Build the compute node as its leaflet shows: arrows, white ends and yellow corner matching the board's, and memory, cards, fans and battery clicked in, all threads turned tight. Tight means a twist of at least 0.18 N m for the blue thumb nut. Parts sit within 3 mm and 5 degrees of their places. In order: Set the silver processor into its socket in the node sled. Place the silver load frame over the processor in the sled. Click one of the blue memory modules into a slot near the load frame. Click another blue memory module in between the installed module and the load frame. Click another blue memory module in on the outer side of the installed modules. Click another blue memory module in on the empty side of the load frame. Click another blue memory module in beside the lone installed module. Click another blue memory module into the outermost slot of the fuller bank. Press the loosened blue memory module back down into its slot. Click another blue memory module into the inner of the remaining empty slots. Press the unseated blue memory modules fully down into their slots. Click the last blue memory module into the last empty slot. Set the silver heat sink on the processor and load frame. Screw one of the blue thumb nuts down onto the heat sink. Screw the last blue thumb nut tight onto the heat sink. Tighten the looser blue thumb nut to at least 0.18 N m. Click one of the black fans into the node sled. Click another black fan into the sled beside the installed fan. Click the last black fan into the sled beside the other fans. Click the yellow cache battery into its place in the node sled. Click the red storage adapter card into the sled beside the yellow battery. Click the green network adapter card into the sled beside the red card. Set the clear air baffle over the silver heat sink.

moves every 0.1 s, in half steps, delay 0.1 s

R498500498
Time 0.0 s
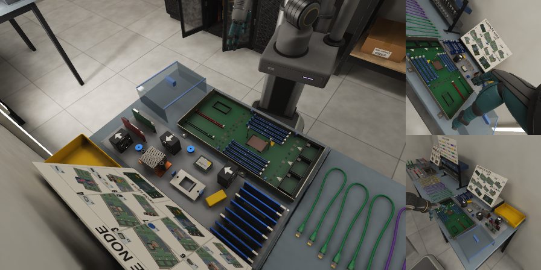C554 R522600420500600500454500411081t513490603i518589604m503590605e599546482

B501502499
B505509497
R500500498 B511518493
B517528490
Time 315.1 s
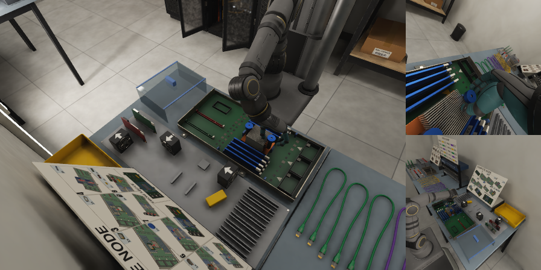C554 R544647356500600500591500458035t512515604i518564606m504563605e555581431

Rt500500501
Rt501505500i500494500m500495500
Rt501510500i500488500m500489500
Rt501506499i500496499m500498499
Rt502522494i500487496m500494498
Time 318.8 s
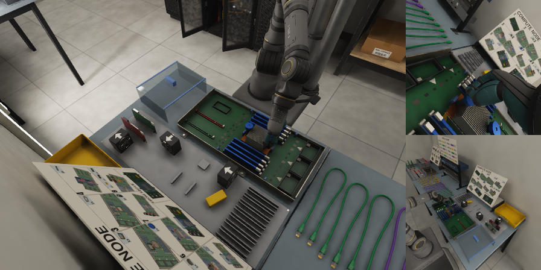C554 R544646354499600498446498416000t525544597i518557606m503556605e564579454

Rt482453504i500501500m500502500
Rt481451502
Rt479453501
Rt483475498
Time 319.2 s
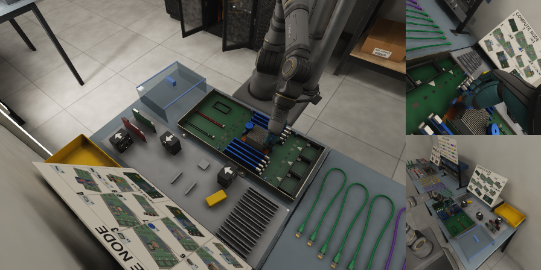C554 R544646354499600500445499416033t519518604i518564606m503564605e564579454

R500502500502486498500t501511502
R500502500502454498500t507521503e481498510
R500502500502422498500t508520502
R500502500500402500500
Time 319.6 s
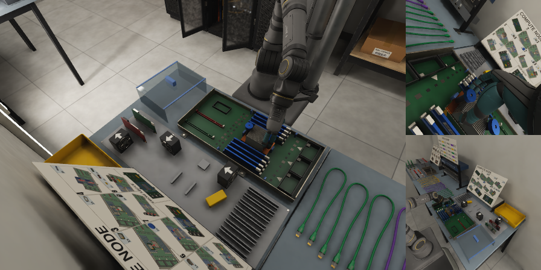C554 R544647356500600500453500412046t508504604i518563606m503563605e563579455

R498500498500398500500
R496500498500394500500t499506500
R494500497500384498500t496507499
R493498495498372498500t492508499
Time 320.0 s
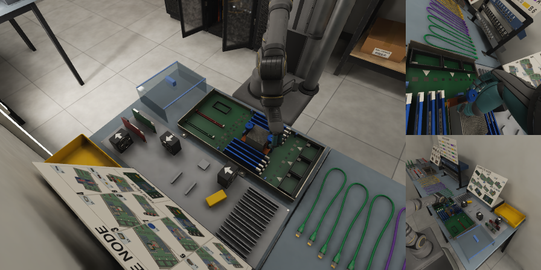C554 R545648356500600502512502401040t519510605i518563606m504563605e556579454

R493496493496366498500t490508499
R491496493496364498500t482508499
R489496491496362498500t476507500
R493500495500372498500t479503500
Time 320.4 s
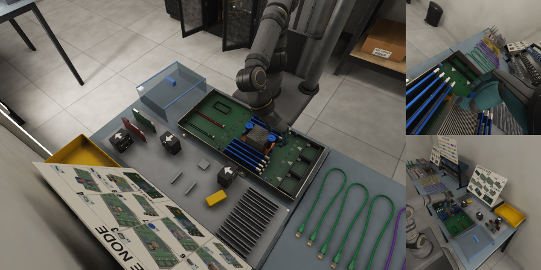C554 R545647356499600501578501438034t527517604i518563606m504563605e556580437

R500500500500412498500t497498500
Rt502496501
R498500502t504496501
Rt504496501
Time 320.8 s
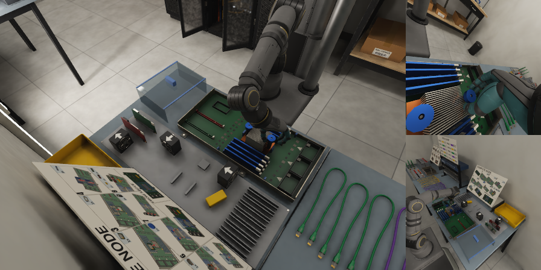C554 R544647355500600500600500492032t509519604i518563606m504563605e555585422

hold
Rt503503500i500496500m500496500
Rt501506500i500490500m500491500
Rt501506500
